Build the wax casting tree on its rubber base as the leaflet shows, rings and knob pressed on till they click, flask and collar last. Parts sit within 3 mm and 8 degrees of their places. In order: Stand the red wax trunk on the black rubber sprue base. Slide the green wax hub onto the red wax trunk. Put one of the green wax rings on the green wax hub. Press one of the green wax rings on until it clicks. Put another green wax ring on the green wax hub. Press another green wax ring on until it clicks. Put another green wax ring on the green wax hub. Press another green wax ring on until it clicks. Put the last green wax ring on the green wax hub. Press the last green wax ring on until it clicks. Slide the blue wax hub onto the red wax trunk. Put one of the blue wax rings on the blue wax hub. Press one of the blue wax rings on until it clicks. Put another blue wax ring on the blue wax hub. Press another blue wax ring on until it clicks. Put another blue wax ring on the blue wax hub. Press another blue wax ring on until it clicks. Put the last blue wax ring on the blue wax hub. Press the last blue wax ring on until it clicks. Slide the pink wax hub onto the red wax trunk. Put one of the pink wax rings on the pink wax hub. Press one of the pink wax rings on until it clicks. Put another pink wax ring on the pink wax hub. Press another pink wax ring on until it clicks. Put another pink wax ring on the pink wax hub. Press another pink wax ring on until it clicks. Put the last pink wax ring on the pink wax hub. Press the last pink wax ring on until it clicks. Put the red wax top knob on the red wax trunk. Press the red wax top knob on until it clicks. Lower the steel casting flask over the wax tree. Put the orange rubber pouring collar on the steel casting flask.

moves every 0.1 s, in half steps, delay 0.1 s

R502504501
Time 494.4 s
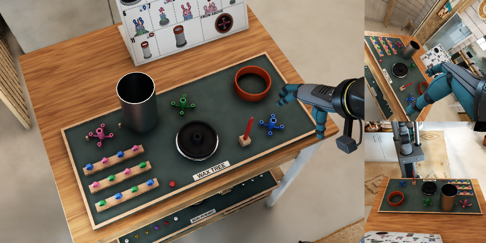C562 R554653337500600500434500575081t513490603i518589604m503590605e623639268

B502503498
B506510494
B512520488
B518530481
B524539475
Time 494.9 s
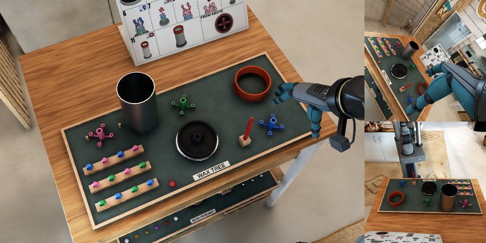C562 R550653338500600500436500577081t513490603i518589604m503590605e619639267

R494504501 B529547471
B533553467
B535557464
B537560462
B537560462
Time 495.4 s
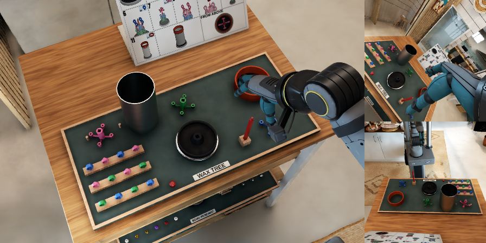C562 R530653343500600500445500583081t513490603i518589604m503590605e593639265

B536558463
R501502503 B534555466
B530550469
B525542473
B520534478
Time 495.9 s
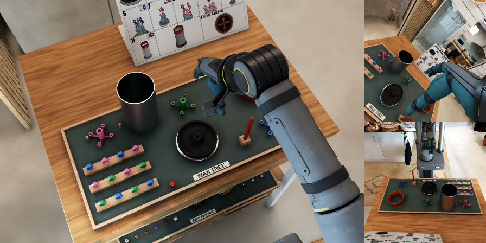C562 R508655353500600499455501589081t513490603i518589604m503590605e561639265

B514525485
B508514491
hold
hold
hold
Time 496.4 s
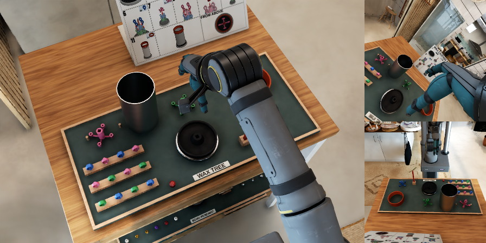C562 R503653354500600500459500591081t513490603i518589604m503590605e551639263

hold
R501504496
R503510497e485508527
R503526497e485524527
R503544497e485540527
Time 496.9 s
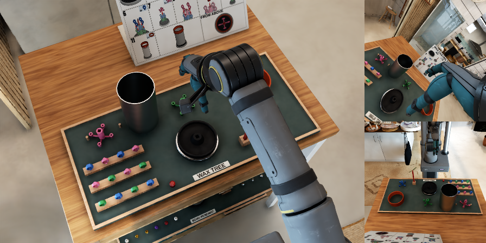C562 R503654354500600500459500591081t513490603i518589604m503590605e551640263

R503560497e486550525
R503564497e487552523
R503558497e486552525
R503556497e485552527
R503552497e485552528
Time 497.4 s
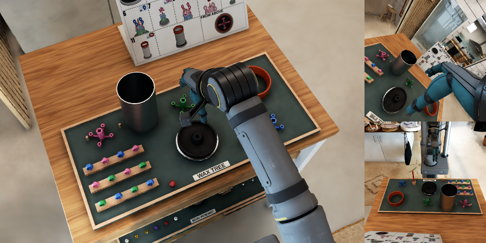C562 R503666354500600500459500591081t513490603i518589604m503590605e551649263

R503550497e483552528
R503538497e481552531
hold
R501510496
hold
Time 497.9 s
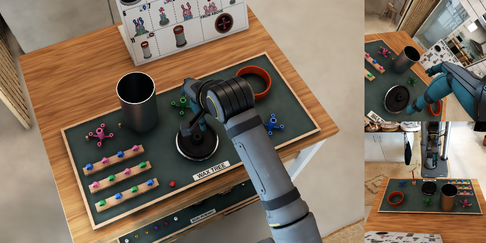C562 R503674354500600500459500591081t513490603i518589604m503590605e551660264

hold
hold
R503502497
hold
Ri501500500
Rm501500500
Ri502500500m502500500
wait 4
R505504498499500502500i500499500
R516508498497500507500t500506501i500491501m500494500
R533516498494500517500t500511501i500486501m500488500
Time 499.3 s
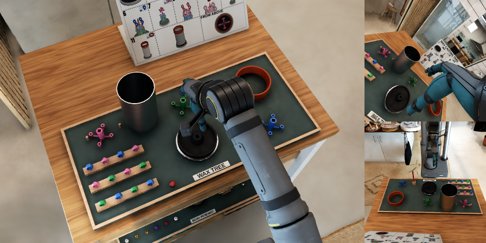C562 R503674354500600500459500591081t513490603i520588604m505590605e551660264

R553522495489500528500t500512501i500486501m500488500
R569528494484500535500t500512500i500488500m500488500
R578532492482500540500t500511500i500489500m500488500
R580532492482500542500t500512500i500490500m500488500
R581532490481500544500t500512500i500488500m500488500
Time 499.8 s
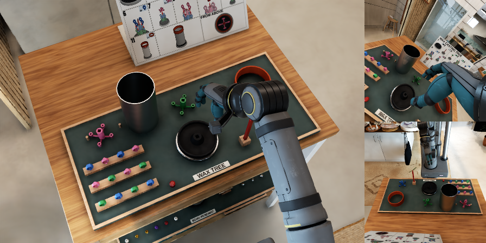C562 R512678353481598491459500591052t513506605i520569606m505573605e554660259

R581534490482500542500t500511500i500494500m500488500
R580536492482500542500t500509500i500494500m500495500
R579536494482500542500t500503500m500495500
R579540496480500541500i500499500m500499500
R578542498479500543500t500506499i500496499m500495499
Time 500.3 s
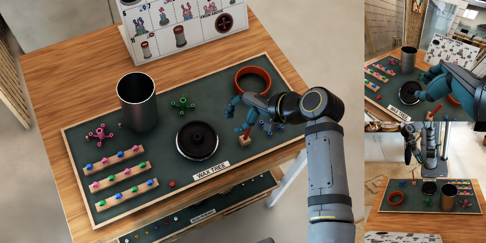C562 R528685351452585479458499591025t513520605i520557606m505559605e557660258

R575546501480500541500t500502500i500499500m500499500
R571548504482500542500
R567554511482500542500i500501500
R562558517482500542500i500501500
R552564526480500541500
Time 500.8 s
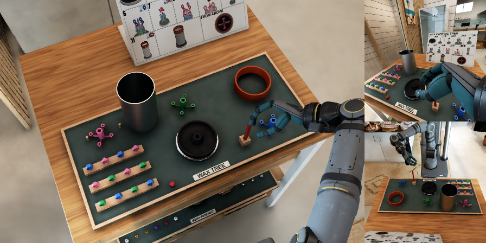C562 R543693352429562468459500591021t513522605i520556606m505556605e554660271

R543566534480500541500
R530568539479500543500
R519568544481500544500e528560611
R508568546482500542500e537562594
R500562545483500538500e541560576
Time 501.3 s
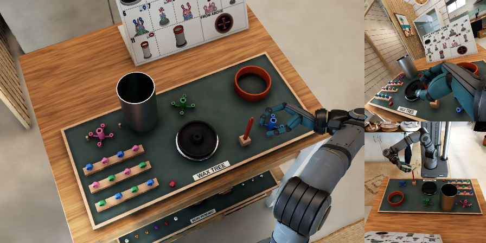C562 R551706360414532461458500591022t513522605i520557606m505557605e555668296

R491552535486500531500e533550558
R484538524489502522500e524536537
R487522512496502511500e513522522
hold
R498504499
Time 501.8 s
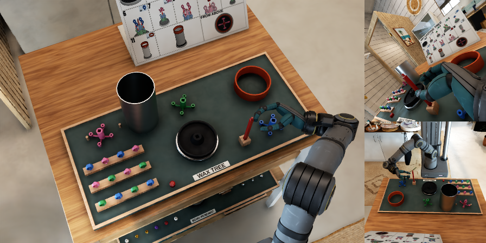C562 R549715367409509459458500591022t513522605i520557606m505557605e562676305

hold
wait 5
R502502494
R503502493
hold
hold
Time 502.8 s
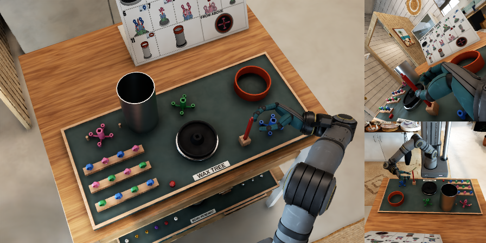C562 R549716367409509459459500591022t513522605i520557606m505557605e562676305

hold
R485502490
R472502485500498500500e498494495
R462502481
R470502484t500504500i500497500m500497500
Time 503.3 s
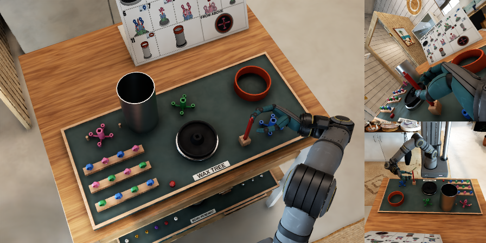C562 R546716366409509458458500591022t513522605i520557606m505557605e562675304

R481502488t500506500i500494500m500495500
R490502492m500495500
Rt500506500i500494500m500495500
Rt500505500i500494500m500495500
Rt500505500i500494500m500494500
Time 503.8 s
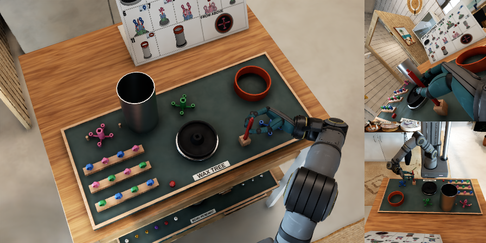C562 R542716364410509458458500591009t513529605i520550606m505550606e561673302

Rt500505500i500493500m500494500
Rt500503499i500497499m500499499
Rt501508497i499497498m500498498
Rt501512495i498496497m500496497
Rt501513495i498494497
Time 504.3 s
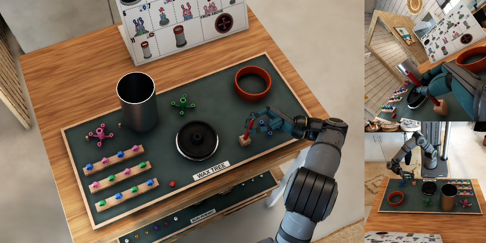C562 R542716364410509458458500591004t513530605i520547606m505548605e561673302

hold
hold
R501484496
R500468496
R495454496
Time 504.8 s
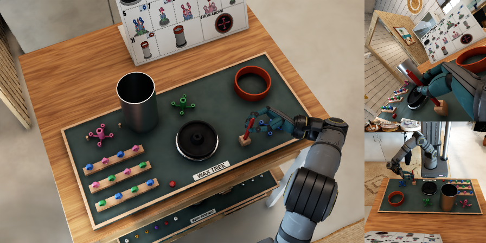C562 R542715364410509458458500591003t513531604i520547605m506548605e561673301

R484452498
R456460498
R426470497
R400478493
R386480495
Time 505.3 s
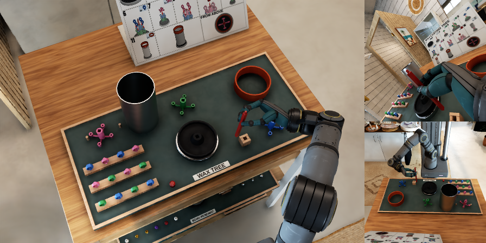C562 R534706364410509458458500591003t513531604i520547605m506548605e558669296

R383484493
R388490495500502500500m499494497
R410498495
R438504495
R465506495
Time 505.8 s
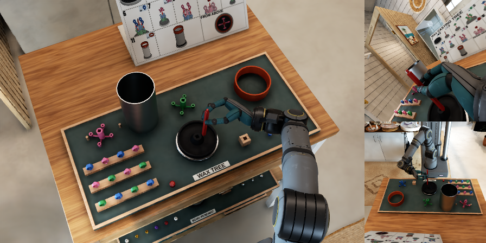C562 R511703364410509458458500591003t513531604i520547605m506548605e552665289

hold
hold
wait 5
R503504499498502499500
R503506499498506499500
R502508501496508499500
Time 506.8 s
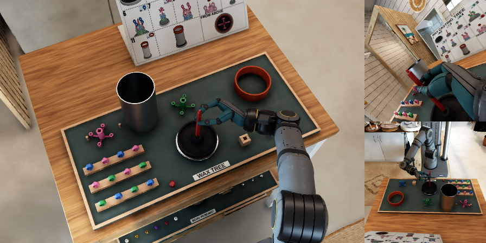C562 R508704364409509459459500591003t513531604i520547605m505548605e551664288

R502508501496510499500
R502510501
R501512498t502511497
R501518496
R501522496500502500500
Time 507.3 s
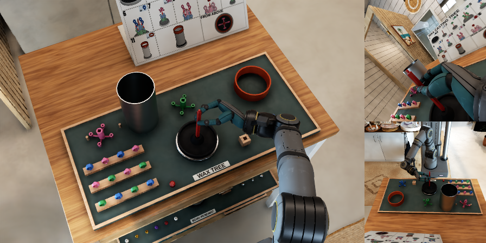C562 R508706364407509463464502593003t513531604i520547605m505547605e551664287

R503526497
R503526497
hold
R501510498
hold
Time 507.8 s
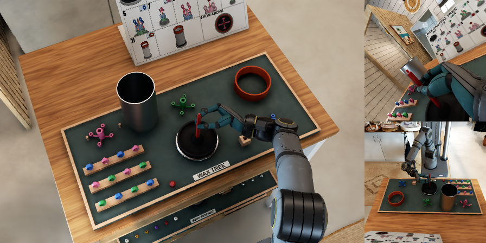C562 R508710364407509464464502593003t513531605i520547605m505547605e551665289

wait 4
R501502496t500506498i499497499m500497499
R501500496t499500500i500499500m500499500
Rt500499500i500501500m500501500
Rt500498500i500502500m500502500
Rt500498500i500503500m500503500
